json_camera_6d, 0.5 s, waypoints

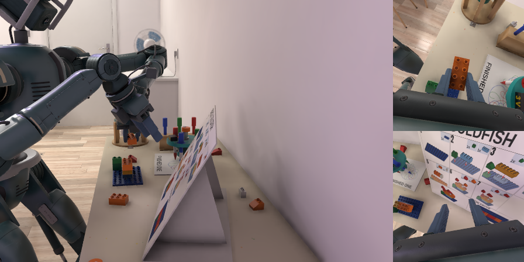R -113 7 991, 45 71 54, 60 20 -77, 45. L -232 25 1408, -18 67 72, 95 -7 30, 31. Base. Camera 473, 2 -97 -24
{"right": {"position": [-0.113, 0.007, 0.991], "rotation": [0.662, -0.669, 0.339, 0.601, 0.203, -0.773], "gripper": 0.045}, "left": {"position": [-0.232, 0.025, 1.408], "rotation": [-0.251, -0.742, 0.622, 0.951, -0.068, 0.302], "gripper": 0.031}, "base": [0.000, 0.000, 0.000]}

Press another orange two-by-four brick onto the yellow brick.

{"right": {"position": [-0.113, 0.007, 0.990], "rotation": [0.661, -0.669, 0.338, 0.601, 0.204, -0.772], "gripper": 0.045}, "left": {"position": [-0.235, 0.051, 1.332], "rotation": [-0.172, -0.707, 0.686, 0.977, -0.035, 0.209], "gripper": 0.000}, "base": [0.000, 0.000, 0.000]}
